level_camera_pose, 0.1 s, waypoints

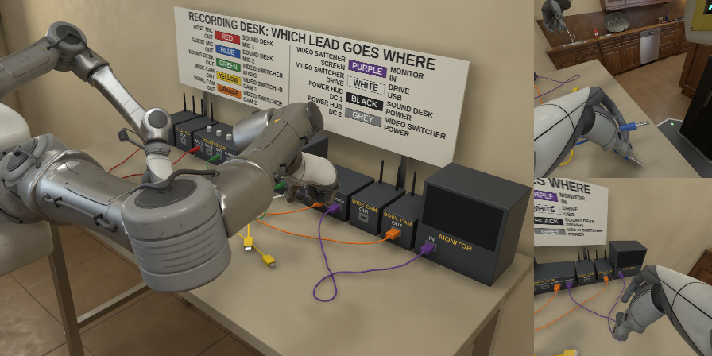R 85 517 925, -6 91 42, 99 0 12, 10, tips 17 32 122, 18 69 124, 7 47 80, -11 43 71. L -300 694 1166, -32 91 -26, -62 0 78, 1, tips 18 -39 122, 19 -63 123, 7 -49 67, -11 -47 60. Base. Camera 1609, 0 45 89, 100 0 0
R521629481494591542599500512010t500500500i500500500m500500500r500500500 L425673542468591474438500578001t500500500i500500500m500500500r500500500 B500500500

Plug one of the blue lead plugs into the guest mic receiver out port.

R521629481495591542599501511011 L411667553462591482459500591001t502482492i503516491r500501501 B500501500
